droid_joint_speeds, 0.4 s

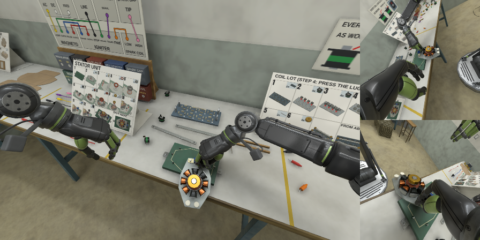R joints 72 35 -84 88 108 -64 -61, 448 -64 858, 0 1 -100, -26 97 1, 0, tips 11 58 117, 20 44 123, 7 64 124, -10 42 57, -22 42 51. L joints 124 81 -118 123 116 -60 -33, 359 254 1006, -1 1 -100, -36 93 1, 24, tips 15 -27 124, 24 -66 125, 6 -66 126, -10 -41 66, -21 -39 60. Torso joints 404. Base. Head 6 41. Camera 103 10 1381, 75 7 -66, 10 -100 0

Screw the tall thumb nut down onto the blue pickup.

[0.00, -0.02, 0.01, -0.04, 0.02, -0.05, -0.08, 1.00, -0.006, -0.052, 0.025, 0.010, 0.040, 0.016, 0.000, 0.019, 0.008, 0.001, 0.000, 0.007, 0.000, -0.003, 0.005, 0.00, 0.00, 0.00, 0.00, 0.00, 0.00, 0.00, 0.75, 0.000, 0.000, 0.000, 0.000, 0.000, 0.000, 0.000, 0.000, 0.000, 0.000, 0.000, 0.000, 0.000, 0.000, 0.000, 0.000, 0.000, 0.000, 0.000, 0.00, 0.00]
